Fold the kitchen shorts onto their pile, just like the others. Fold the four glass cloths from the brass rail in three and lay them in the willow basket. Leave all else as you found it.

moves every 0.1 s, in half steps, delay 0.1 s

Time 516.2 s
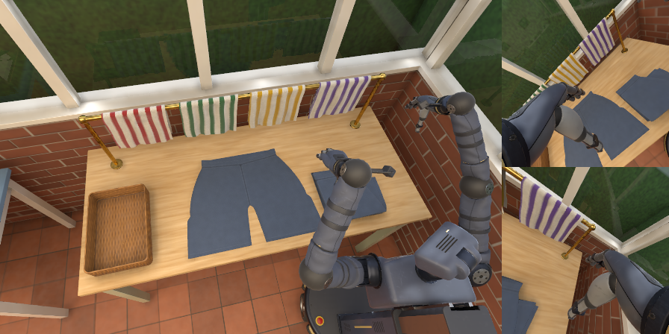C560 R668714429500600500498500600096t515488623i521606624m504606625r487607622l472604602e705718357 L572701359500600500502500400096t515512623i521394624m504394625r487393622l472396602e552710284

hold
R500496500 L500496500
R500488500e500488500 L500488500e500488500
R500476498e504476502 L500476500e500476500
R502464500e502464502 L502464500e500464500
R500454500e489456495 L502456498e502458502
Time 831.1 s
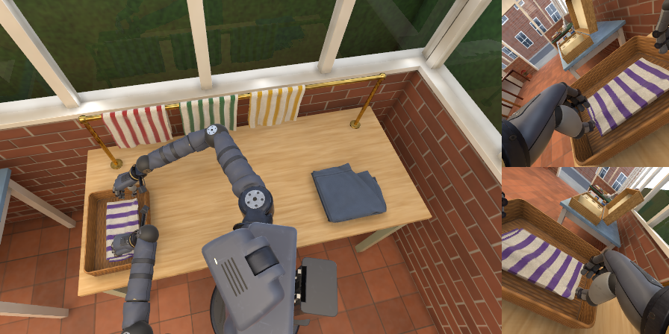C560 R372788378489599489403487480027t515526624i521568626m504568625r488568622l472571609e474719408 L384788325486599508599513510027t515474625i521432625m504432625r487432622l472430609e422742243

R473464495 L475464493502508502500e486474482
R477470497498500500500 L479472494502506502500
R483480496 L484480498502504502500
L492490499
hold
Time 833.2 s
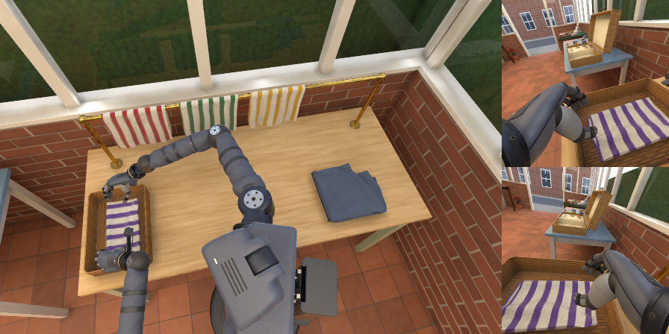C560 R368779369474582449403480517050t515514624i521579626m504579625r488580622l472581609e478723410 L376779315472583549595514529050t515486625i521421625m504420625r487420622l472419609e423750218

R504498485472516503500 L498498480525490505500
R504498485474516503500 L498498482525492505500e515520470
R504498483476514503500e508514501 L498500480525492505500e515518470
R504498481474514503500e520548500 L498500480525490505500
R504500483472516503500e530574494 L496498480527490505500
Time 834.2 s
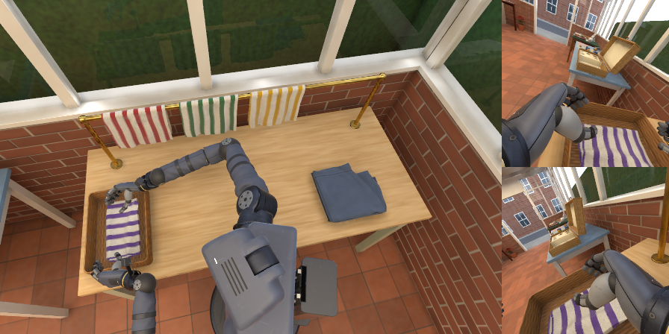C560 R369777359452548427414492551050t515514624i521579626m504579625r488580622l472581609e489748406 L374777306455549574586504550050t515486625i521421625m504420625r487420622l472419609e434763205

R504498485472516505500 L498500482527490505500
R504498483472516503500 L498500482525490505500e537540493
R502498482472516503500 L496500482525490507500e548548500
R502500484476514503500 L498500484525490505500e551548506
R502498486478514503500 L498500484523492505500e547542508
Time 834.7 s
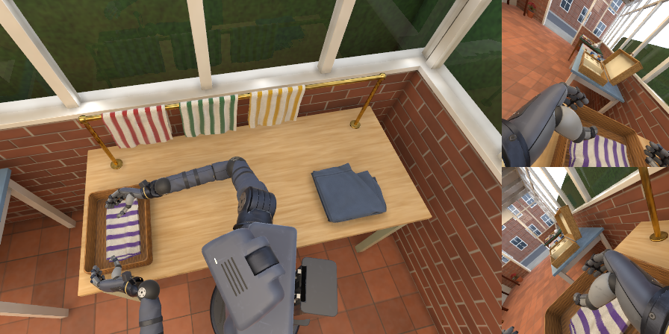C560 R369776355439527425423504564050t515514624i521579626m504579625r488580622l472581609e495767394 L373776302446528579582495558050t515486625i521421625m504420625r487420622l472419609e445773204

R503500488482510502500 L499500490517494504500e539534509
R503500492488508501500 L499500492512494503500e529524511
R500498496494504501500 Le517512506
R500500498 L500500498
hold
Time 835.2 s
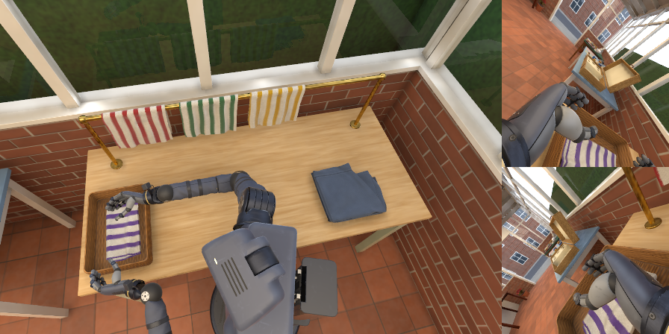C560 R370776353433518427428510569050t515514624i521579626m504579625r488580622l472581609e497774388 L372776300442518579579490560050t515486625i521421625m504420625r487420622l472419609e451779205

hold
hold
B500500497
B500500491
B500500483
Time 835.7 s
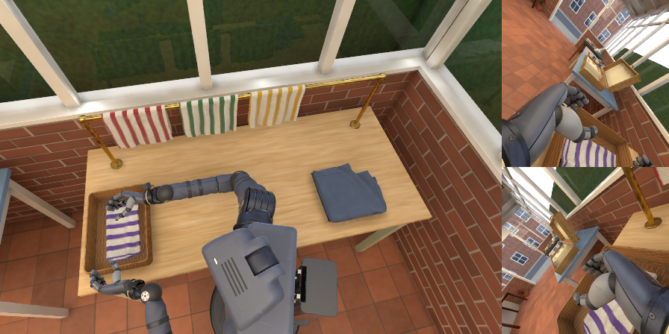C560 R370776354433518428429510569050t515514624i521579626m504579625r488580622l472581609e498774388 L373776301442518580580490560050t515486625i521421625m504420625r487420622l472419609e451779206

B500500475
R502500502 L500500504 B500500468
B500500461
R502500502 B500500455
B500500448
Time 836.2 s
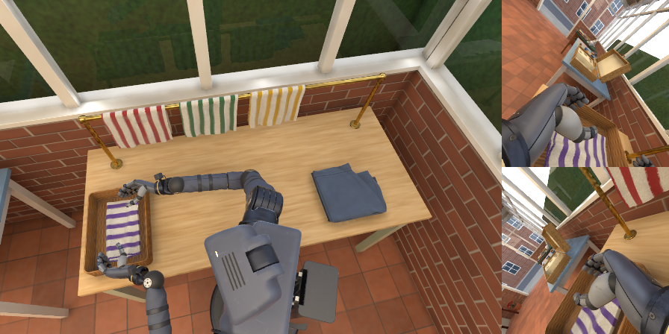C560 R382776373424518437438510578050t515514624i521579626m504579625r488580622l472581609e513774390 L377776320453518586586490549050t515486625i521421625m504420625r487420622l472419609e442779216

B500500442
R500498502 L502498502 B500500437
B500500433
R502500502500502502500 B500500428
L500500500 B500500424
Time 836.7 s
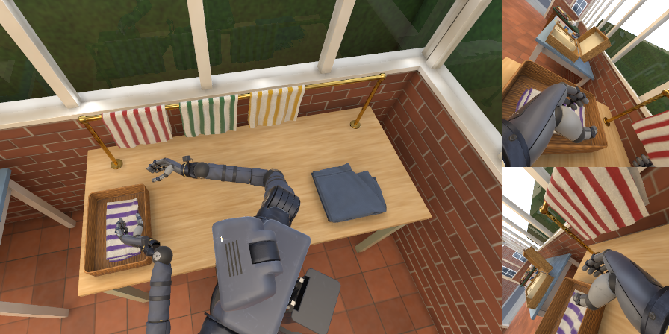C560 R413776407410517460461510592050t515514624i521579626m504579625r488580622l472581609e540774388 L394776357478518596596490524050t515486625i521421625m504420625r487420622l472419609e430779236

R502500498500500500500 B500500421
R500498500 B500500418
B500500416
B500500415
B500500415
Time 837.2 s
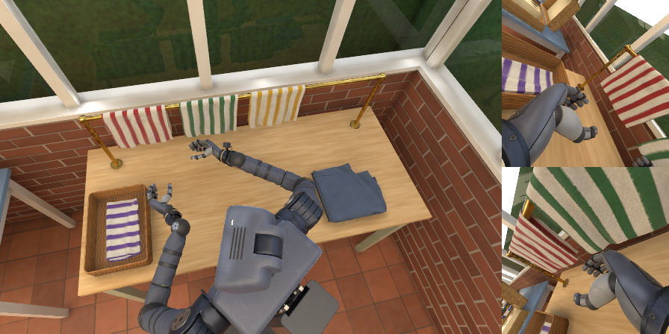C560 R457776434402517489491510599050t515514624i521579626m504579625r488580622l472581609e573774377 L424776392508518598599490494050t515486625i521421625m504420625r487420622l472419609e422779266

B500500415
B500500416
B500500418
B500500420
B500500423
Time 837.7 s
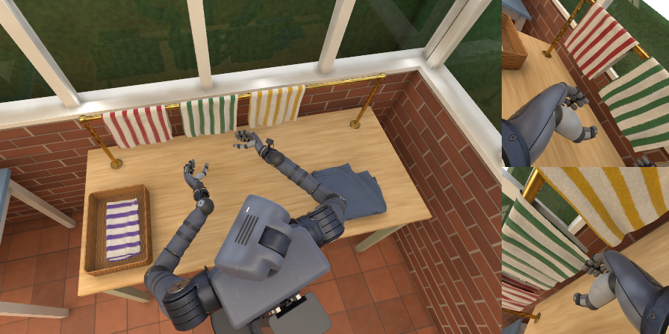C560 R503776445403517517518510598050t515514624i521579626m504579625r488580622l472581609e601774357 L460776414535518592594490467050t515486625i521421625m504420625r487420622l472419609e424779297

B500500426
B500500431
B500500436
B500500442
R498498500 B500500447
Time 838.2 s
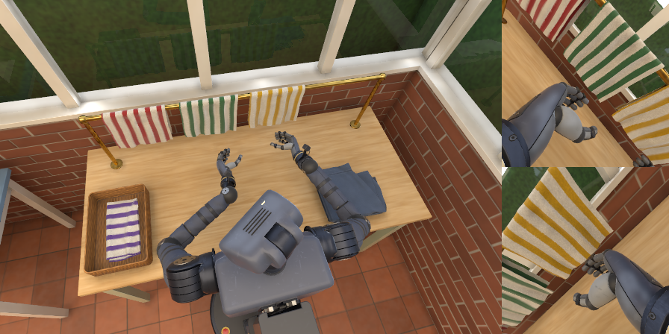C560 R546776444410517540542510590050t515514624i521579626m504579625r488580622l472581609e619774334 L496776425557518581582490444050t515486625i521421625m504420625r487420622l472419609e432779320

B500500453
L498500498 B500500460
R498500500 B500500467
B500500474
R496500500 L498500500 B500500481
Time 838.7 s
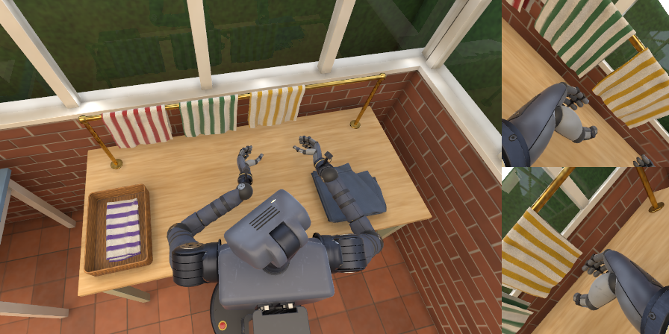C560 R569776439417517553555510583050t515514624i521579626m504579625r488580622l472581609e626774320 L517776427567518572574490433050t515486625i521421625m504420625r487420622l472419609e439779332

L498500500 B500500489
L496500500
hold
hold
hold
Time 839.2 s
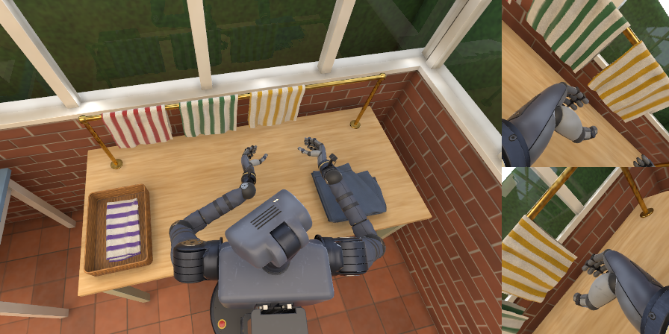C560 R572776438418518554556510582050t515514624i521579626m504579625r488580622l472581609e626774318 L519776427569518570572490432050t515486625i521421625m504420625r487420622l472419609e439779334

hold
R497506508500500502500 L499506508500500498500
R494512517498498504500 L498514516500500496500e511510491
R489520527497498508500 L497522529499502492500e522516485
R488524538497498510500 L494528537501502488500e528518483
R484530548497496512500 L494530547500502486500e538520483
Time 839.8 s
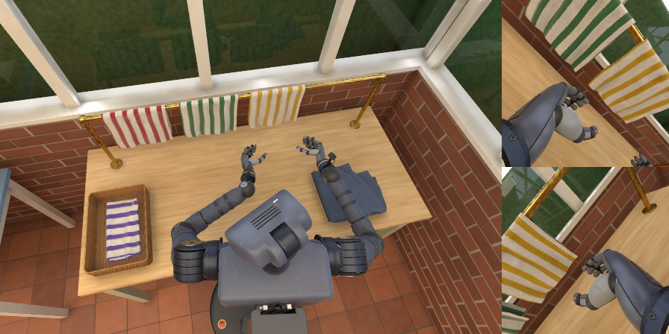C560 R570779443417514553555514582050t515514624i521579626m504579625r488580622l472581609e624773323 L519779432570515570571487431050t515486625i521421625m504420625r487420622l472419609e443781331

R482530555498496514500 L492534553500502486500e545518489
R483526556496496515500 L491528558500502486500e539508503
R485520558495496513500 L491524558498502486500
R487512560495496513500 L489514560500502486500
R487508560497496510500 L489506560501504488500e537492522
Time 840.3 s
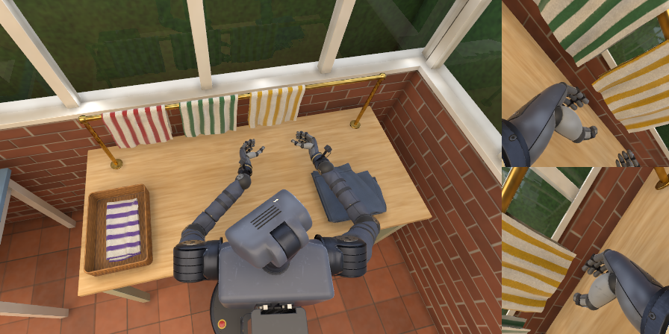C560 R565785459413504549548524584050t515514624i521579626m504579625r488580622l472581609e622763342 L517786448573504568567477429050t515486625i521421625m504420625r487420622l472419609e453783333

R489506562497498508500 L489504560501504490500e545492523
R487506560497498508500 L489504560499502492500e548488526
R489504556497498506500 L491502558499502494500e544484529
R488502550498498504500 L490500550501502494500e536480530
R490500537498498504500 L490500537501502494500e527482525
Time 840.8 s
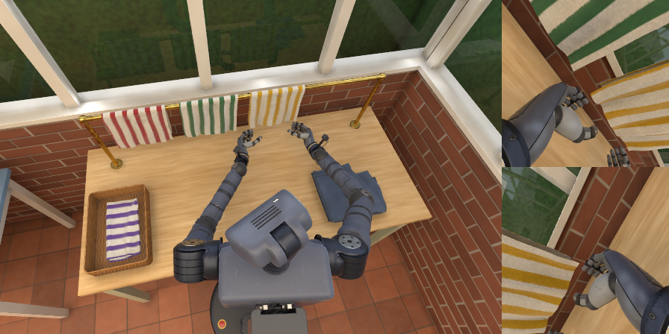C560 R563786473412498547545528585050t515514624i521579626m504579625r488580622l472581609e611750361 L515787462576498565562472427050t515486625i521421625m504420625r487420622l472419609e464779340

R493498525 L493500525
R497500512 L497500512
R498500504500500500500
hold
R500500498
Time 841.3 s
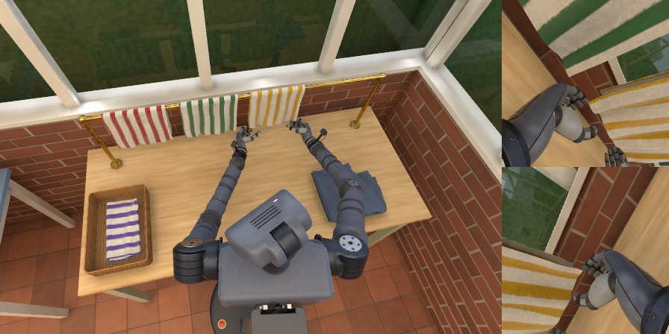C560 R561786478411496546543529585050t515514624i521579626m504579625r488580622l472581609e605748364 L514787467576497565561471427050t515486625i521421625m504420625r487420622l472419609e467777343

hold
hold
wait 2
R500492500t500506500i500495500m500495500r500495500l500494500 L500492500t500494500i500505500m500505500r500505500l500504500
R500484500 L500484500
R500476500i500495500m500495500r500495500l500494500 L500478500t500494500i500505500m500505500r500505500l500504500
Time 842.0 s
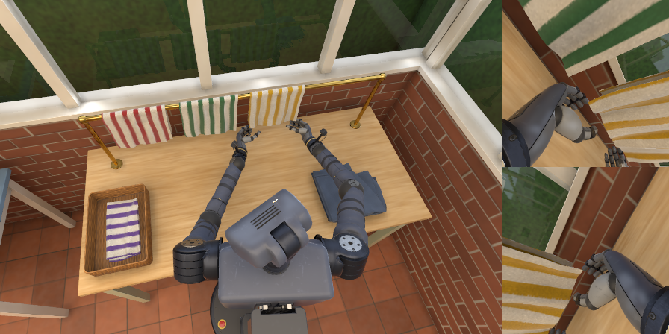C560 R561785478411497546543529585045t515517624i521577626m504577625r488577622l472578609e606748364 L514786467576497565561471427045t515483625i521423625m504423625r487422622l472421609e466777343

R500476498t500504500i500494500m500495500r500495500l500494500 L500478500t500495500i500505500m500505500r500506500l500504500
R500478500t500504500i500494500m500495500r500494500l500494500 L500478500t500496500i500505500m500505500r500506500l500504500
R500482500t500504500i500494500m500495500r500494500l500494500 L500482500t500496500i500505500m500505500r500506500l500504500
R500488500t500504500i500494500m500495500r500494500l500495500 L500488500t500495500i500505500m500505500r500506500l500505500
Rt500504500i500494500m500495500r500494500l500495500 Lt500495500i500505500m500505500r500506500l500505500
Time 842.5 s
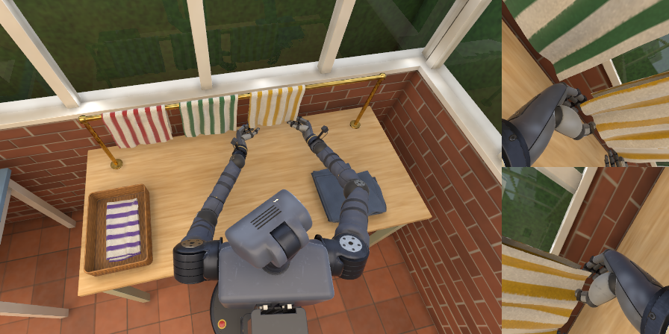C560 R561780478411497546543529585030t515523624i521568626m504569625r488569622l472569609e610746363 L514781467576497565561471427031t515476625i521431625m504431625r487431622l472427609e462776344

Rt500505500i500494500m500495500r500494500l500495500 Lt500495500i500505500m500505500r500506500l501505500
Rt500505500i500494500m500495500r500494500l501495500 Lt500495500i500505500m500505500r500506500l501506500
Rt500505500i500494500m500495500r500494500l501495500 Lt500495500i500505500m500505500r500506500l500506500
Rt500505500i500494500m500495500r500494500l500495500 L500500498t500495500i500505500m500505500r500506500l500505500
Rt500505500i500493500m500495500r500494500l500495500 Lt500495500i500505500m500505500r500506500l500505500
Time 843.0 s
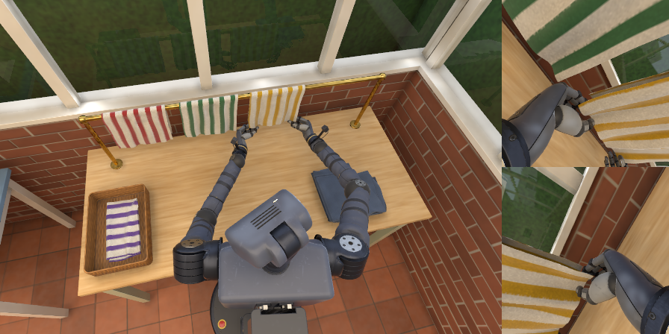C560 R561779478411497546543529585014t515531625i521558626m504561625r488559622l473561609e610746363 L514781467576497565561471427014t515468625i521440625m504439625r487442622l472436609e462776344

Rt500505500i500493500m500495500r500494500l500495500 Lt500495500i500505500m500505500r500506500l500506500
Rt500505500i500493499m500495500r500494499l500495500 Lt500494500i500505500m500505500r500506500l500506500
Rt500505500i500496499m500495500l500495500 Lt500494500i500505500m500505500l500506500
Rt500505500i500495499m500494500r500495500l500495500 Lt500494500i500506500m500505500r500505499l500506500
Rt500506500m500494500r500496500l500495500 Lt499494500i500506500m500505500r500504499l500506500
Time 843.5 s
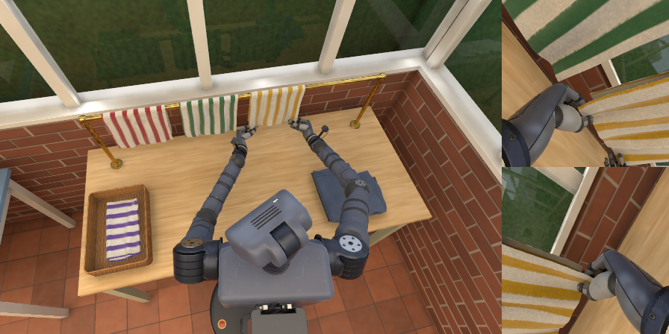C560 R561779478411497546543529585001t515536625i521551626m504554626r488551621l472554609e610746363 L514781467576497565561471427000t516461625i521446626m504446625r487449622l472444610e462776344

Rt500507500m500494500r500496500 Lt499493499i500507498m500505500l500506500
Rt500508499i500498499 Lt500492499m500506500
Rt501511496i499494498m500498498 Lt501490496i499507497m500503498
Rt502519493i499490496m501495497 Lt501482494i499511496m500504497
Rt502524491i498488495m501494497 Lt502475491i498515494m501507496
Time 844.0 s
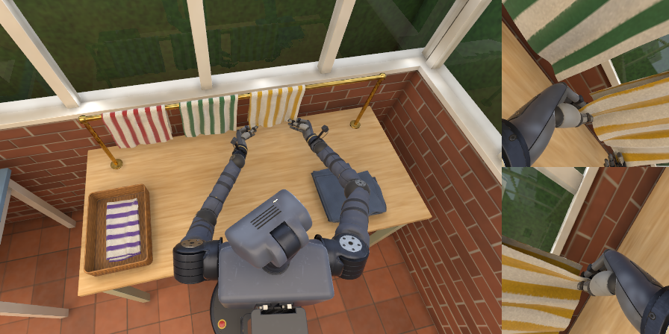C560 R561779478411497546543529585000t515538626i521549625m504549626r488547621l472549609e610746363 L514781467576497565561471427000t515461626i522447626m504449626r487453621l472451610e462776344

hold
L500498500
R502500500 L500498502
hold
Ri501487495
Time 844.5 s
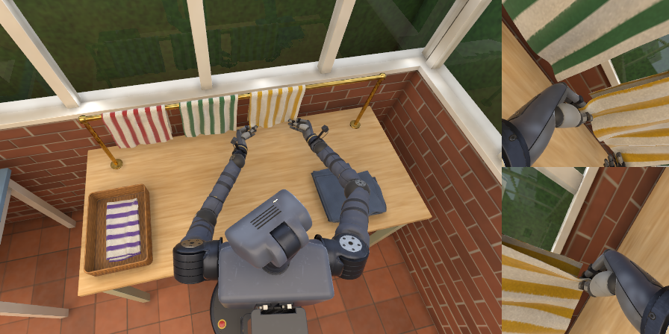C560 R562780478411497546543529585000t513539625i519550625m504548626r488547621l472549609e610746363 L514780467576497565561471427000t515460626i521447626m505450626r487453621l472451610e462776345

hold
R500498500
hold
hold
hold
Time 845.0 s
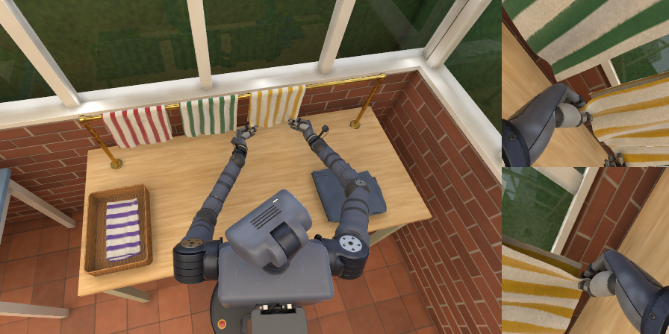C560 R562779478411497546543529585000t514539625i521549625m504548626r488547621l472549609e610746363 L514780467576497565561471427000t515460626i521447626m505450626r487453621l472451610e462776345

hold
Re501490506
Re499482510
Re499480510
Re497480510
Re497480510
